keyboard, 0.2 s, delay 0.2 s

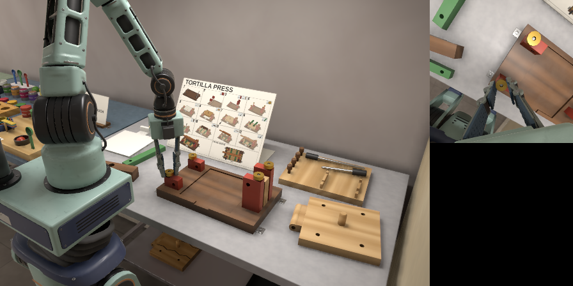R -144 562 924, 0 100 1, 96 0 28, 28. Base. Camera 1500, 0 45 89, 100 0 0

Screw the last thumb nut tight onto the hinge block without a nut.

> e21 x9
